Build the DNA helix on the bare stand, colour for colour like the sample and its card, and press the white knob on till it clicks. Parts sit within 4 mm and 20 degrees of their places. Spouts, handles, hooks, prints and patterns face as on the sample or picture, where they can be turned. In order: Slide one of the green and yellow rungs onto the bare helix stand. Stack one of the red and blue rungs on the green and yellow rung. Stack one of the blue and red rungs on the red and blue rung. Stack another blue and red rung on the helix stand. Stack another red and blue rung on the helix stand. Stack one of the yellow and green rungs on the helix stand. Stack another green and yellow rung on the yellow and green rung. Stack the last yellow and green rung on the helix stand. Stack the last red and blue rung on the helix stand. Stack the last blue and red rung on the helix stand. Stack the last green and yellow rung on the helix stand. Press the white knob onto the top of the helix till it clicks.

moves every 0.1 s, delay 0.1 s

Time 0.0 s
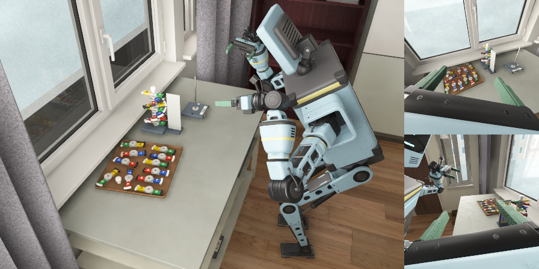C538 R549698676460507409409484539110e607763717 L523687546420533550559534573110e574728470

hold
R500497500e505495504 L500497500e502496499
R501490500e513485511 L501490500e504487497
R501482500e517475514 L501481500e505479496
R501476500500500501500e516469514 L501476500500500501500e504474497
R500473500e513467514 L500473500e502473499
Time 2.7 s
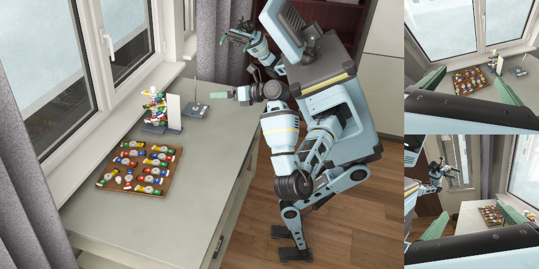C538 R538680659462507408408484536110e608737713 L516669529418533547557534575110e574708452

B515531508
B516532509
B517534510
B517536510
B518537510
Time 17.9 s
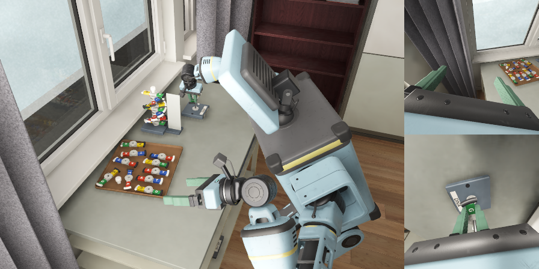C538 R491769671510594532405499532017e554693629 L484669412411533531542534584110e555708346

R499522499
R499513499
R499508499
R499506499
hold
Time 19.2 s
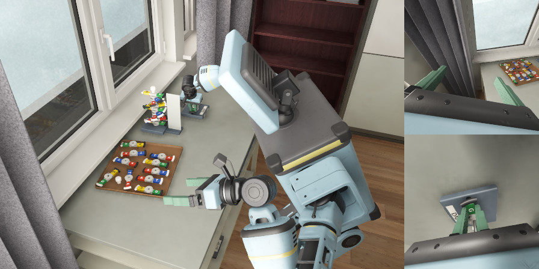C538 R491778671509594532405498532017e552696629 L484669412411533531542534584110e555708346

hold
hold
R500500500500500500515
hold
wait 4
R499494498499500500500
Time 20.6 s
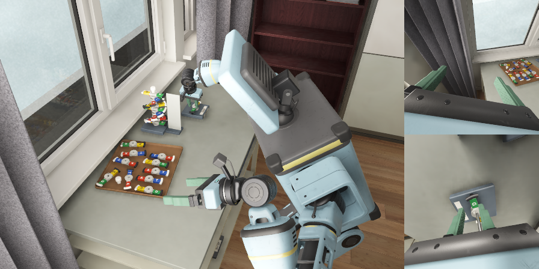C538 R491768664510596526408499540032e555692629 L484669412411533531542534584110e555708347

R521493451492515505500
R522496449492516505500
R519498448492516505500e523479498
R514498448492516506500e520485498
R505499450492516507500e513490498
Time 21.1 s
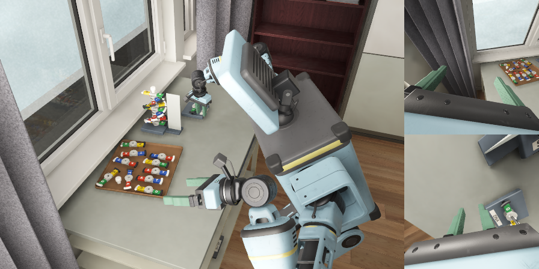C538 R502765638506599509424499565032e568679630 L484669411411533531542534584110e555708347

R497499453493516507500e507495499
R488500456493516507500e499501500
R479500459494516508500e493507501
R470502462494516508500e488516503
R462502465495516509500
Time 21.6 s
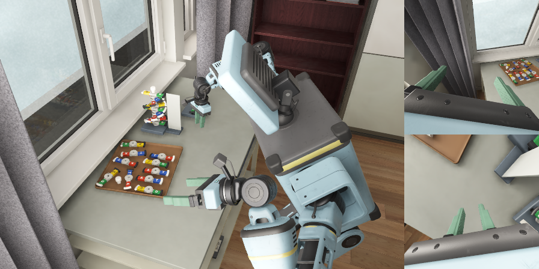C538 R497764613493600497447499585032e570677630 L484669411411533531542534584110e555708347

R456502469496515509500
R452502471496515508500
R450502472497515508500
R451502473498515509500
R452502474498515509500
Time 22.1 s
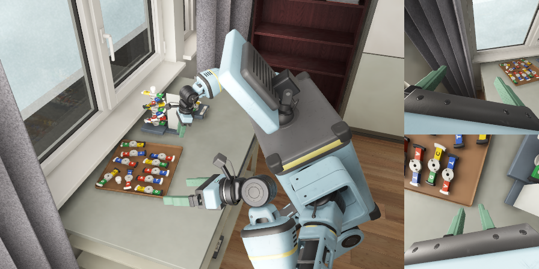C538 R472766595476597493474500597032e556691629 L484669412411533531542534584110e555708346

R452502473499515509500
R451502473500515510500
R451501474500515510500
R452502475500515509500
R452502475501515509500e461523474
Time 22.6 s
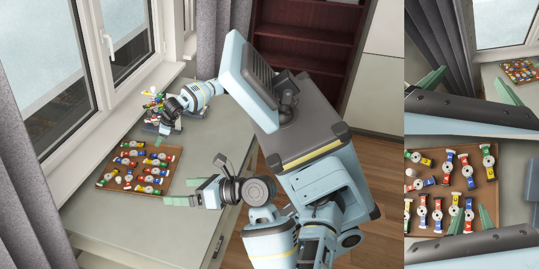C538 R446766580458591501503500600032e536707621 L484669412411533531542534584110e555707346

R452503475502515509500e461520470
R455505477502515509500
R462510481502514509500
R471515486503512507500
R482516491502508505500
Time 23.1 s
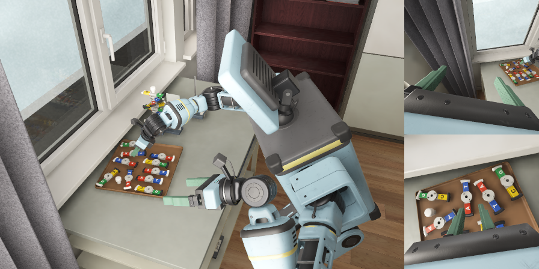C538 R422770567447583516530501595032e516719604 L484669411411533531542534584110e555708347

R490514496502505504500
R496508499501503502500
R499503500
hold
hold
hold
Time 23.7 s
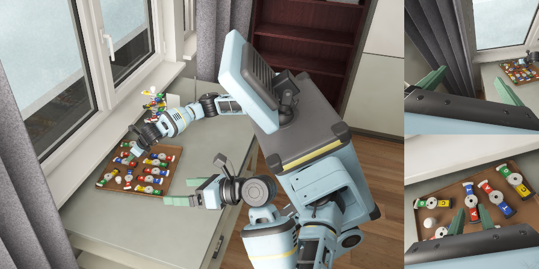C538 R418775565445581521537501593032e512723597 L484669412411533531542534584110e555708346

R500506500
R500512500501499500500
R500516500
R499516501
R500513500
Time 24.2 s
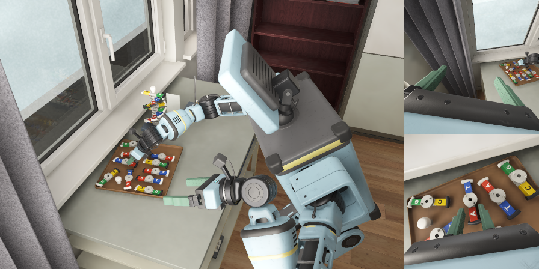C538 R418780565444580521536500593032e512725596 L484669412411533531542534584110e555708346

R500509500
R500505500
hold
hold
R500500500500500500468
hold
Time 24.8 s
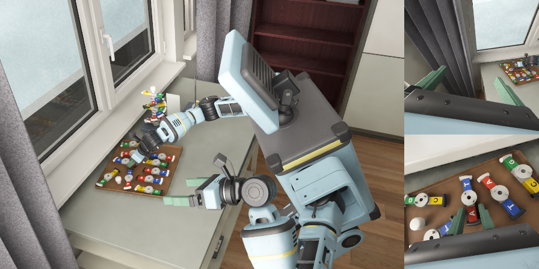C538 R418783565444580521536500593032e513727595 L484669412411533531542534584110e555708346

hold
hold
hold
hold
R500493500
R500485500
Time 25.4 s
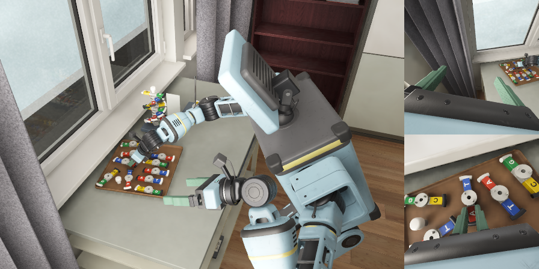C538 R418783565444580521536500593016e513727595 L484669412411533531542534584110e555708346

R501473502500502500500
R503464505500504500500
R507456510499507500500e500481512
R510452515500509500500
R514452520500509500500
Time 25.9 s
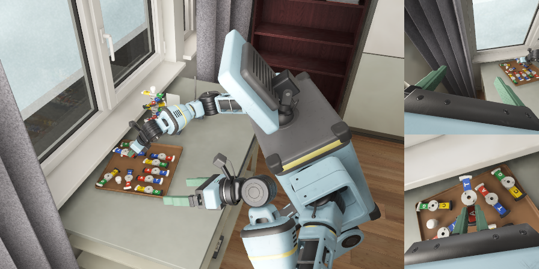C538 R420767568446580524541500591016e512721599 L484669411411533531542534584110e555708347

R517454524500509500500
R519458528500510500500
R521461531500510500500
R522464534500509499500
R523465535500509499500
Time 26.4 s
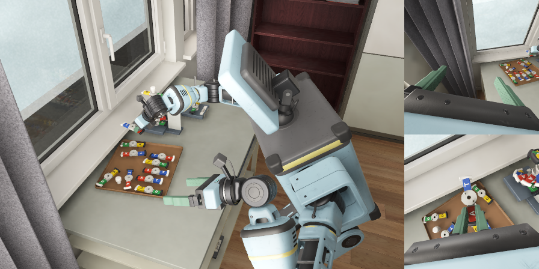C538 R429743582450580533557501582016e518711609 L484669412411533531542534584110e555708347

R524466535500509500500
R525467535500509500500
R526469537500510500500
R527472539500510500500
R529477540500510499500
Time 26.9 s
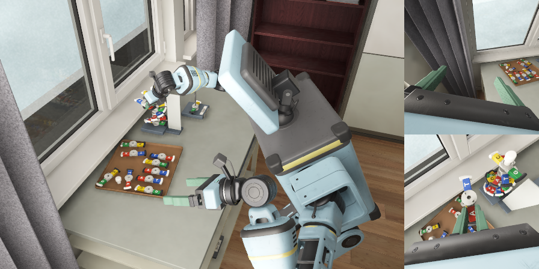C538 R442724602457580541570501571016e529701619 L484669412411533531542534584110e555708347

R531481541500510499500
R532487542500510500500
R533493543500510500500
R534498543501510500500
R534503542501510500500
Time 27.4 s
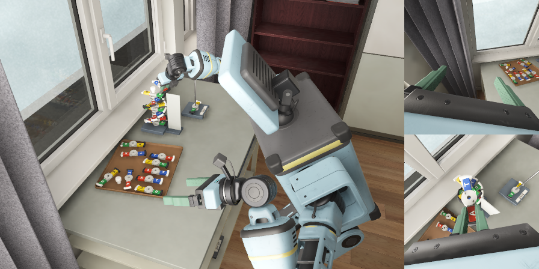C538 R459715625466581548583501556016e546693627 L484669412411533531542534584110e555708347

R535507542500509500500
R535509542500509500500e537481503
R535510541500509500500e535486501
R533511540500509500500e531486499
R530510537500508500500e525487498
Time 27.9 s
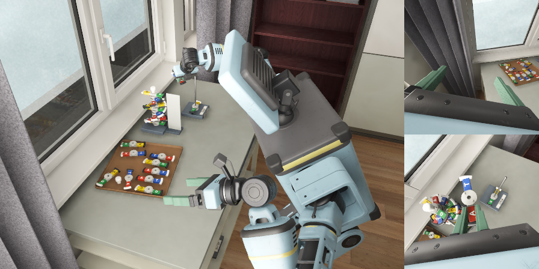C538 R478719649475580554591501541016e567683630 L484669412411533531542534584110e555708346

R526508531500507500500
R519505522500505500500
R512503514500503499500
R506502507
hold
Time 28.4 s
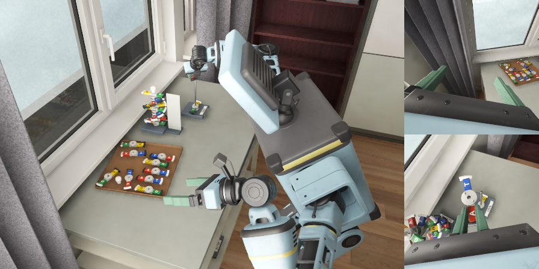C538 R490723664482581556595500530016e577678630 L484669412411533531542534584110e555708346

hold
hold
hold
R502500503
R506501506500500501500
R510502509
